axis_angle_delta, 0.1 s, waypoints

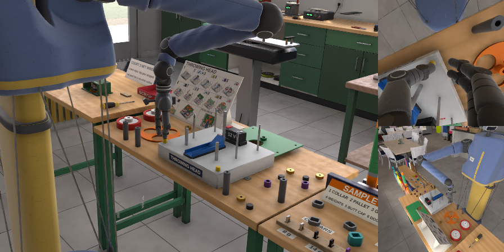R 402 -94 856, -1 -5 -100, 37 93 -5, 27, tips 0 -24 173, 15 26 178, -15 26 178. Base. Camera -515 -1518 1548, 55 75 -36, 81 -58 3

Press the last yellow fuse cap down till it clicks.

position: 0.0 0.1 -1.0; rotation: 0.94 -0.34 0.02 3.0; gripper: 5.1; thumb: 0.0 -1.9 0.7; index: 0.0 0.8 0.0; middle: 0.0 0.7 0.1
base: 0.0 0.0 0.0
